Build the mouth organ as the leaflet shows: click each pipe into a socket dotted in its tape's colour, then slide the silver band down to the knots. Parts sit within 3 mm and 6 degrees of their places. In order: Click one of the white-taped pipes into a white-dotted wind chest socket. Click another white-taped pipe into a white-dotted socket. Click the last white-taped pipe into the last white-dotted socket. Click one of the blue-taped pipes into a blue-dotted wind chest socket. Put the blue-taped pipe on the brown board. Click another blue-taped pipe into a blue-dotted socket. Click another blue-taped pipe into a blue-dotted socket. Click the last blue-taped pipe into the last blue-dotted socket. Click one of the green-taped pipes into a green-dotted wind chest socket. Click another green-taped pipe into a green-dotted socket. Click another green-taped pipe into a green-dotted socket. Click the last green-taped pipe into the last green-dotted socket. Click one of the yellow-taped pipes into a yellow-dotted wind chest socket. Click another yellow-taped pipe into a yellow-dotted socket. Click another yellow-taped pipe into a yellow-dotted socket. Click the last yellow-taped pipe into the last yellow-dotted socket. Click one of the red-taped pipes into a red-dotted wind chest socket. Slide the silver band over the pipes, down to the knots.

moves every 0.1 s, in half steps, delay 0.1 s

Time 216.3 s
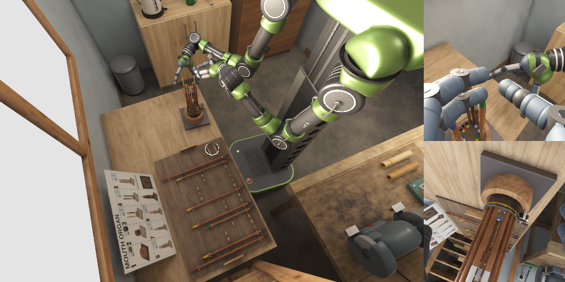C564 R463744466501573432582539543126t500425646i512574647m488574647e550712465 L485691438420544541546501589007t500511644i512487645m488488645e582712359

L492512379484482481500
L475528372483478479500
L466540370482478477500t500503502
L460548373482478477500t500501501
L460554373484478477500
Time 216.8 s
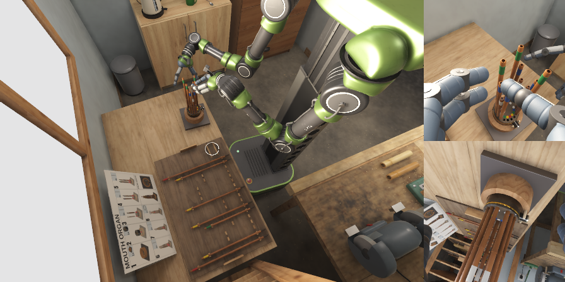C564 R463744466501573432582539543126t500425646i512574647m488574647e550712465 L481696412423559525534506594013t500516646i512486646m488486646e583713354

L461556374486478476500
L463556373488478475500
L466558374489478477500
L469558373490478476500
L473560371492478475500
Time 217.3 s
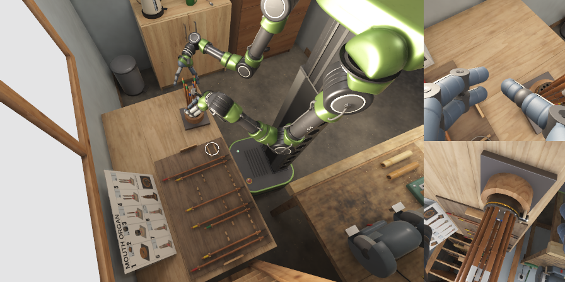C564 R463744466501573432582539543126t500425646i512574647m488574647e550712465 L474707389431572510523509597013t500516646i512486646m488486646e580712352

L479558370492480475500
L484560370495480476500
L490560369497480475500
L493560368498480477500
L498560368499480476500
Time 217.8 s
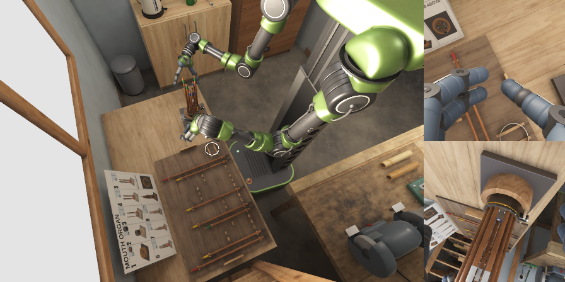C564 R463744466501573432582539543126t500425646i512574647m488574647e550712465 L469721360445584497509509599013t500516646i512486646m488486646e575712347

L502560368501480475500
L510560369503482474500
L514558369504482476500
L520560368504482476500
L526558370507480477500
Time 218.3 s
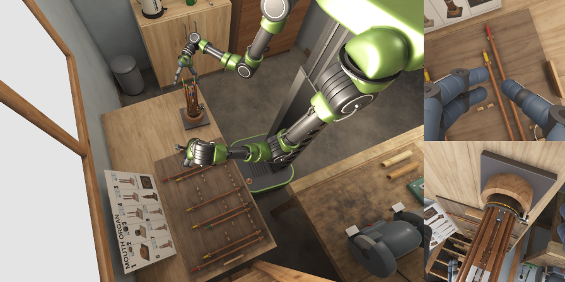C564 R463744466501573432582539543126t500425646i512574647m488574647e550712465 L470734333461592493498506600013t500516646i512486646m488486646e571710341

L530560370509480478500
L535560372510480480500
L541560373512482479500
L546560375513482480500
L551560377515482481500
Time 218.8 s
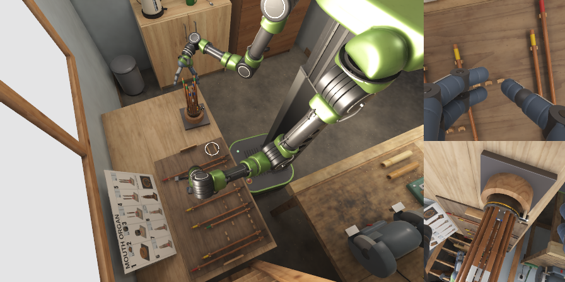C564 R463744465501573432582539543126t500425646i512574647m488574647e550712465 L477746307476597497486500599013t500516646i512486646m488486646e567708332

L557562379515480481500
L560562382518480482500
L564564384519480484500
L564568389520480486500
L564572393521480488500
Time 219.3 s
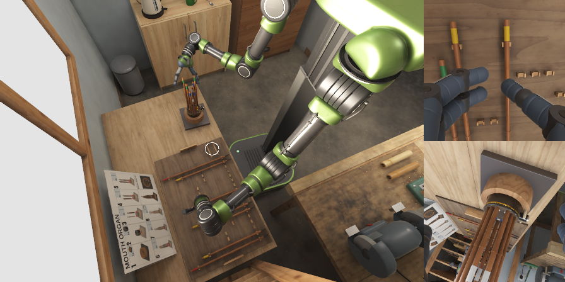C564 R463744465501573432582539543126t500425646i512574647m488574647e550712465 L489760283488599507472489595013t500516646i512486646m488486646e565704320

L555572407519482489500
L540566427514486491500
L523556451508490494500
L508542471
L500528487
